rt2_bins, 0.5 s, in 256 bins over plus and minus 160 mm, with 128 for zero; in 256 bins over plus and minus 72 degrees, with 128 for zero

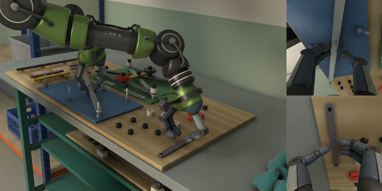R 419 -527 28, 0 0 -100, -4 100 0, 22, tips 0 -20 129, 12 19 131, -12 19 131. L 413 -136 54, -5 3 -100, 90 -43 -6, 10, tips 0 14 145, 12 -13 146, -12 -13 146. Base. Camera -155 -964 429, 65 66 -37, 72 -69 4

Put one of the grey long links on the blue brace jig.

0 127 129 120 128 128 128 211 128 128 128 128 128 128 128 128 128 128 128 119 128 128 128 255 128 128 128 128 128 128 128 128 128 128 128 128
